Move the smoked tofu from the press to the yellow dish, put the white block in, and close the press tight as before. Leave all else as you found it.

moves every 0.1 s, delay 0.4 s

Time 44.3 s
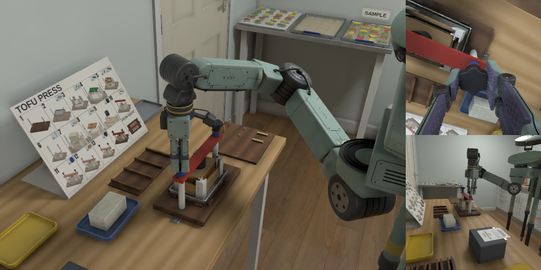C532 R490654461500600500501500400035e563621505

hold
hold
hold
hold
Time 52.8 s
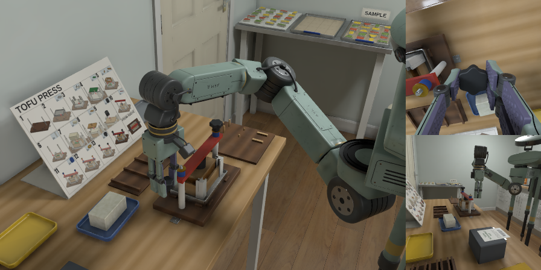C532 R481656437500600501432501427035e549613495

R494548481499516500500e482525496
R496544488500514500500e489518498
R498538494500512501500e493514499
R499529498500509501500e497510501
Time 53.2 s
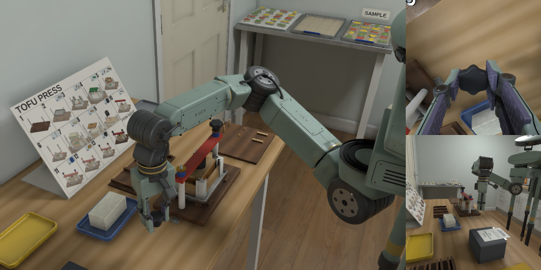C532 R476672423500600500416501446035e539617489

R500520499e498508501
R500511500500502500500
R500506500500501500513
R500503501500500500500
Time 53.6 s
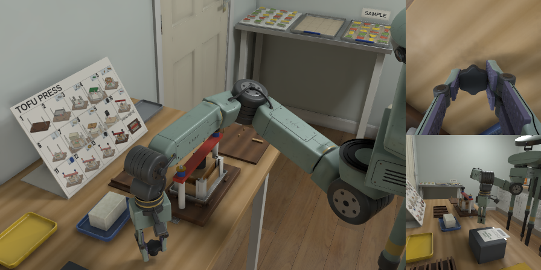C532 R474690419500600500407501463035e533626488

hold
hold
hold
hold
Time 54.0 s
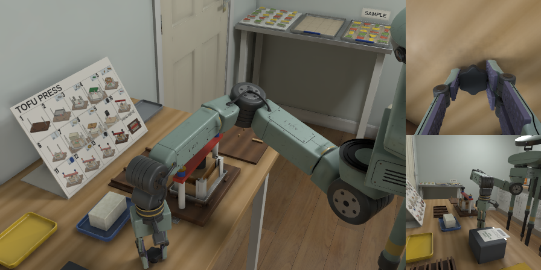C532 R474694419500600500406500466037e532628488

R500490500
R500481500
R500474501500502500500
R501471503500506500492
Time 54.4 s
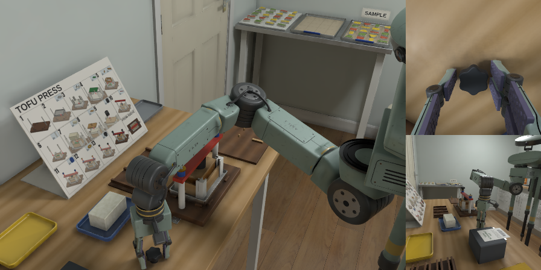C532 R474695419500600500406500466048e532628488

R504465510500511500500
R507460518500515500500
R510457527500518500500
R511459531500519500500e525488514
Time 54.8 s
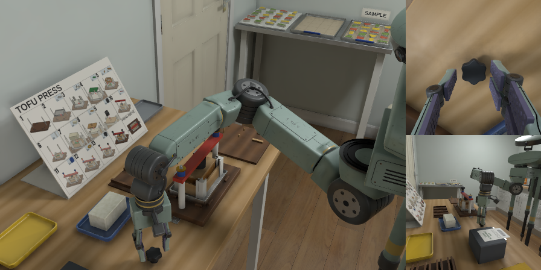C532 R474687419500600500405500468048e533625488

R512461536500519499500e525497517
R513465538500519499500e526496516
R514468541500519499500e531489515
R515471542500519500500
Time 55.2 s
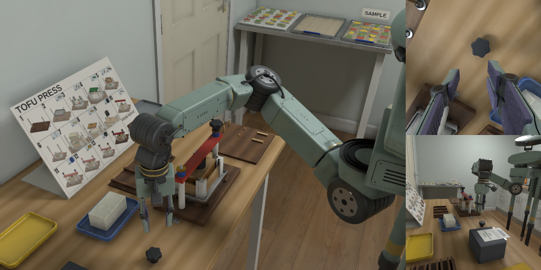C532 R478670428500600500401500490040e540617490

R516476543500518500500
R515483541501517499500
R512494534501514499500
R508506524500511500500
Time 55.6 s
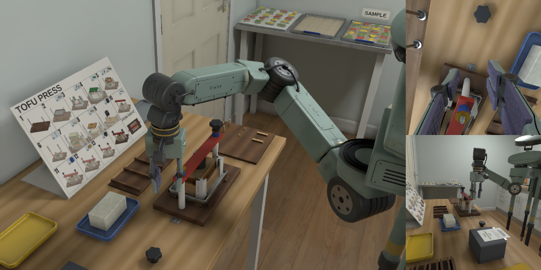C532 R483656443500600500401500517040e552614497

R505516514500507500500
R502520506
R500516501501501499500
R499509500
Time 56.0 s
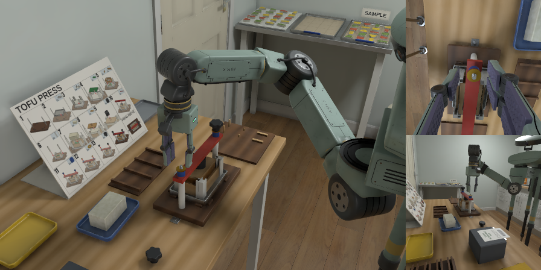C532 R489650459500600500408500538040e565611501

R500504499500500500500
hold
R500500500
hold
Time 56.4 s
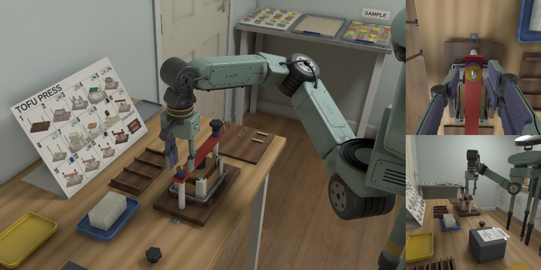C532 R490657461501600500410500543040e568614504

R500500500500500500473
hold
hold
hold
hold
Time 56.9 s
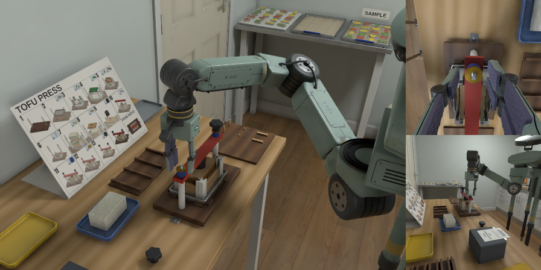C532 R490658461500600500410500543040e567614504

hold
hold
hold
hold
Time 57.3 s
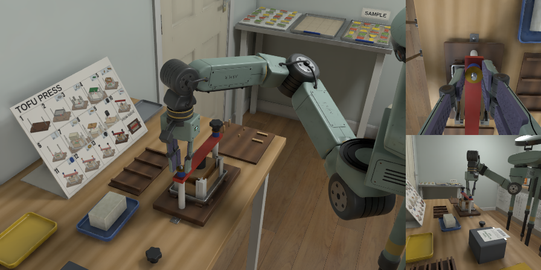C532 R490658461500600500410500543024e567614504

hold
R500492500
R499485500500501500500
R497480497500503500500
R494482493500506500500
R488490485500509500500
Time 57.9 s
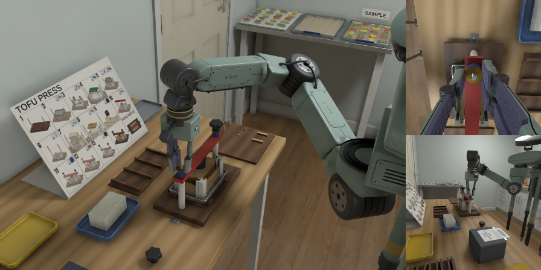C532 R490658461500600500410500543023e567614504

R482500477500512500500
R478514472500515500500e469508490
R476524470500517500500e467515491
R477532471500518501500e470513490
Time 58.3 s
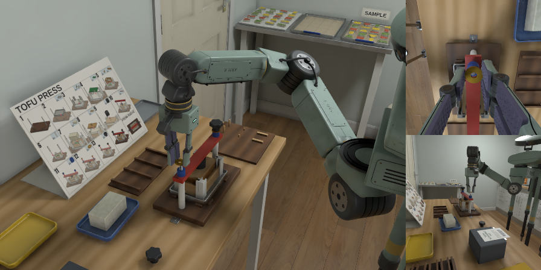C532 R489651460500600500412500547023e566611502

R478536472500518501500
R482539477500518501500
R484543480500518501500e477524496
R487545484500518501500e480531500
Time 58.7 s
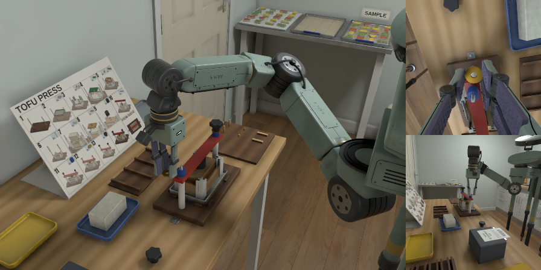C532 R482653451501600500421501561023e555612497

R490547487499518501500
R494544492500517500500
R497538495500514500500
R498530497500510500500
